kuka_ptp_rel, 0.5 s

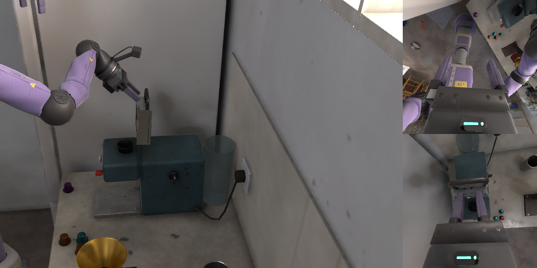R joints 38 50 -35 103 20 -94 71, 421 -324 410, 47 -48 -74, -71 -71 0, 22. L joints 130 2 -101 69 -50 96 -115, 325 -45 625, 0 0 -100, 0 -100 0, 68. Torso joints 717. Camera -393 -1101 1024, 69 46 -55, 58 -81 5

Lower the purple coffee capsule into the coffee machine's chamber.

R: PTP_REL {A1 -0.20, A2 2.26, A3 -1.26, A4 9.35, A5 5.08, A6 -3.80, A7 -0.44}
R: GRIP(36.7)
L: PTP_REL {A1 0.09, A2 0.17, A3 0.04, A4 0.31, A5 0.03, A6 -0.06, A7 0.13}
